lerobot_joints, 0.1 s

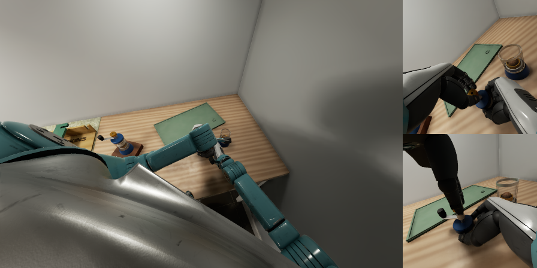R joints 26 -2 -63 69 16 -19 71, 389 204 16, -14 80 -58, 98 17 0, 21, tips 15 21 124, 14 69 125, 6 45 63. L joints 12 20 -36 122 -17 -110 75, 389 209 83, 3 -1 -100, -71 -71 -2, 16, tips 16 -31 124, 24 -60 125, 7 -62 125. Torso joints 418. Base. Head 30 54. Camera 99 37 605, 51 30 -81, 51 -86 0
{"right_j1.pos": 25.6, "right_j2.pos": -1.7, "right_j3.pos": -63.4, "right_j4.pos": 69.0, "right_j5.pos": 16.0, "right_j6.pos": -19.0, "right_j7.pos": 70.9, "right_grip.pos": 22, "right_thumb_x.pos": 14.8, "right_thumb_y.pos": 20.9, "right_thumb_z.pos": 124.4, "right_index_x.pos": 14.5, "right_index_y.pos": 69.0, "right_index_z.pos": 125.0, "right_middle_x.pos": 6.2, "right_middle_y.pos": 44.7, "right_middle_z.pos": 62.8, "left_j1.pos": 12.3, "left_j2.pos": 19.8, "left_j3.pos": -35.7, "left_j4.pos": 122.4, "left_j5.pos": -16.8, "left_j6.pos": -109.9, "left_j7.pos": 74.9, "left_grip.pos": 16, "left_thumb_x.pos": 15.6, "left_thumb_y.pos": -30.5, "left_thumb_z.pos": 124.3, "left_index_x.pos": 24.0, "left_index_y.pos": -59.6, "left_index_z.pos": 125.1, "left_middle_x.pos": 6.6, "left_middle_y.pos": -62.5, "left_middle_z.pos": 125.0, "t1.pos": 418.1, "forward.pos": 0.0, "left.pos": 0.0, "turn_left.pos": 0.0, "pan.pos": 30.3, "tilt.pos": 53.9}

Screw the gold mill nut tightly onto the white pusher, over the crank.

{"right_j1.pos": 25.5, "right_j2.pos": -1.8, "right_j3.pos": -63.4, "right_j4.pos": 68.9, "right_j5.pos": 15.9, "right_j6.pos": -18.9, "right_j7.pos": 70.9, "right_grip.pos": 6, "right_thumb_x.pos": 16.0, "right_thumb_y.pos": 44.9, "right_thumb_z.pos": 118.3, "right_index_x.pos": 18.1, "right_index_y.pos": 45.8, "right_index_z.pos": 117.5, "right_middle_x.pos": 6.2, "right_middle_y.pos": 44.8, "right_middle_z.pos": 62.8, "left_j1.pos": 12.4, "left_j2.pos": 19.8, "left_j3.pos": -35.7, "left_j4.pos": 122.6, "left_j5.pos": -16.8, "left_j6.pos": -110.1, "left_j7.pos": 74.8, "left_grip.pos": 0, "left_thumb_x.pos": 16.5, "left_thumb_y.pos": -42.1, "left_thumb_z.pos": 121.3, "left_index_x.pos": 23.5, "left_index_y.pos": -55.8, "left_index_z.pos": 124.0, "left_middle_x.pos": 6.0, "left_middle_y.pos": -55.3, "left_middle_z.pos": 122.2, "t1.pos": 418.1, "forward.pos": 0.0, "left.pos": 0.0, "turn_left.pos": 0.0, "pan.pos": 30.3, "tilt.pos": 53.9}
